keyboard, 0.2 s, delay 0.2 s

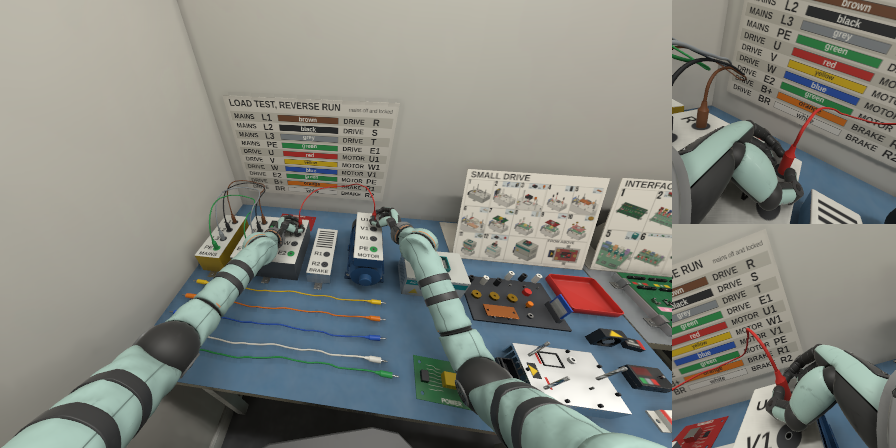R 119 453 553, -76 40 51, 51 -11 85, 1, tips 17 30 89, 16 48 91, 6 38 53. L -111 510 581, 77 41 49, 53 1 -85, 10, tips 15 -24 90, 15 -55 91, 5 -36 62. Base. Head -7 36. Camera 603, 1 66 75, 100 -1 0

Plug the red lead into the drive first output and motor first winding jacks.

R> r1 x1 thumb 0 -4 4 index -2 4 6
